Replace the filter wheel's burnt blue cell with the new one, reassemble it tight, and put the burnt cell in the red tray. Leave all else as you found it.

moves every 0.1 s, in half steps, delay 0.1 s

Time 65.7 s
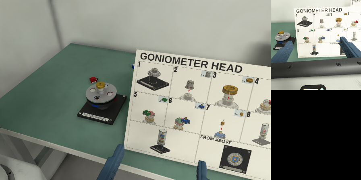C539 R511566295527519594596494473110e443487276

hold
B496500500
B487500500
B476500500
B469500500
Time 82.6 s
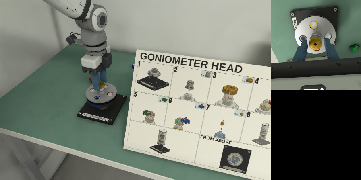C539 R471605389500600500542500591039e432492324

R500500500500616500500
R500500500500616500500
R500500500500616500500
R498498500500608500461
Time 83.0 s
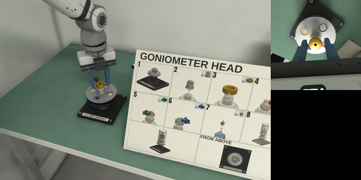C539 R471605389500600500597500526039e432492325

R500498500500568500500
R500500500500524500500
hold
hold
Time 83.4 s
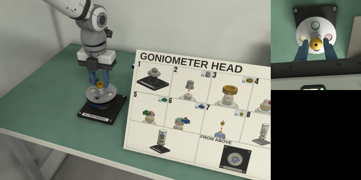C539 R471605389500600500597500474030e432492325

hold
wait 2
R500500500500452500500
R500500500500402500500
R500500498500386500500
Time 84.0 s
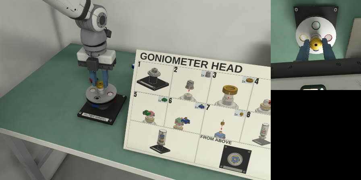C539 R471605389500600500599500488029e432492325

R500500498500384500500
R500500500500384500500
R502500500500384500500
R502500500500384500500
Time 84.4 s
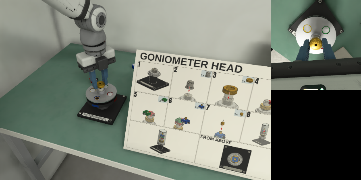C539 R470605389500600500573500568029e431492324

R502500500500384500500
R502500500500384500500
R502500500500384502500
R502500502500384502500
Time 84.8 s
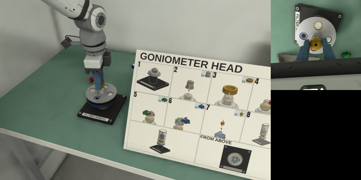C539 R470605388500600500494500600029e431492324

R502500502500384500500
R502500502500384500500
R502500504500384500500
R502500504502384500500
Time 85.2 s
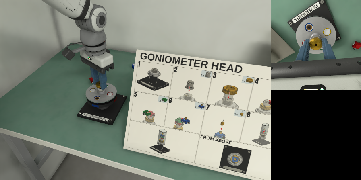C539 R470605388500600500420500560029e432492324

R502500504502384500500
R500500504502384500500
R500500504500382500500
R500500504500382502500
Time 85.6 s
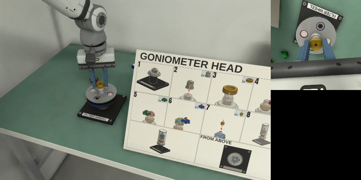C539 R471605388500600500403500477029e431492324

R500500504500384502500
R498500504500384502500
R498500504500384502500
R498500502500384502500
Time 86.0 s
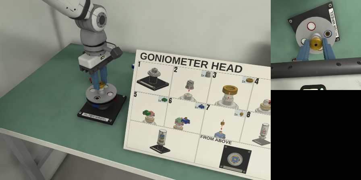C539 R471605388500600500456500410029e432492324

R498500502500384502500
R498500502500384500500
R498500502500392500514
R498500500500432500510
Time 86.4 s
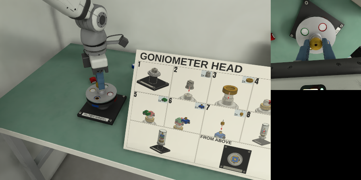C539 R471605389500600500541500409029e432492324

R498500500500484500500
R498500498500546500500
R500498500500592500500
R500498500500612500500
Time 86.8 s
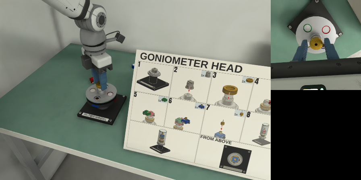C539 R470605389500600500554500416039e431492324

R500500500500616500500
R500500500500616500500
R500500500500616500500
R500500500500616500500
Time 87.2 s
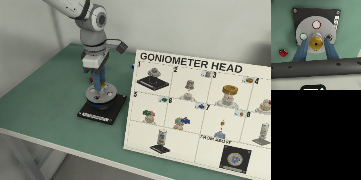C539 R471605389500600500472500404039e432492324

R500500498500616500500
R500500498500616500500
R500498500500616500500
R500498500500616500500
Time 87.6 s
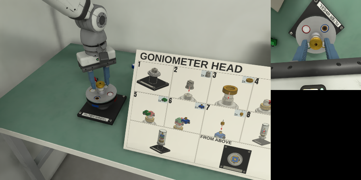C539 R471605388500600500408500460039e432492324

R500500500500616500500
R500500500500616500500
R498500500500616500500
R498500500500616500500
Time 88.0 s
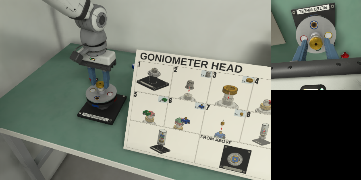C539 R471605388500600500411500545039e432492324

R500500500500616500500
R502500500500616500500
R500500500500616500500
R500498500500616500500
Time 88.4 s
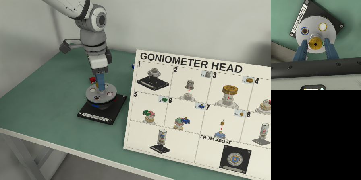C539 R471605389500600500478500597039e431492324

R500498500500616500500
R500500500500616500500
R500500500500616500500
R500500500500616500500
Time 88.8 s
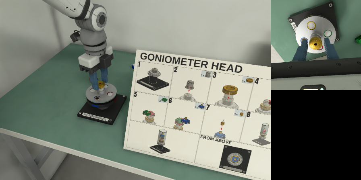C539 R471605389500600500561500580039e432492324

R500500500500616500500
R500500500500616498500
R500500500500608498461
R498498500500568500500
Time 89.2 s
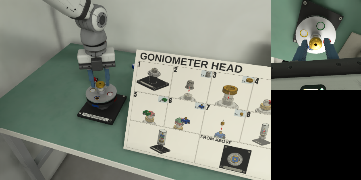C539 R471605389500600500600500494039e431492324

R500498498500524500500
R500500498500504500500
hold
hold
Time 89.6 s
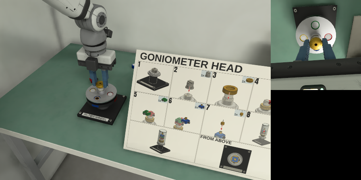C539 R471605389500600500596500474029e431492324

R500500500500450500500
R500500500500402500500
R500500500500384500500
R500500500500384500500
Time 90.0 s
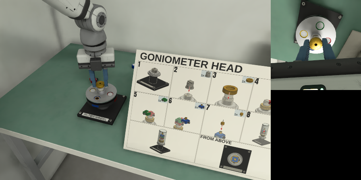C539 R470605389500600500598500520029e431492324

R500498500500384500500
R500498500500384500500
R500498500500384500500
R500498500500384500500
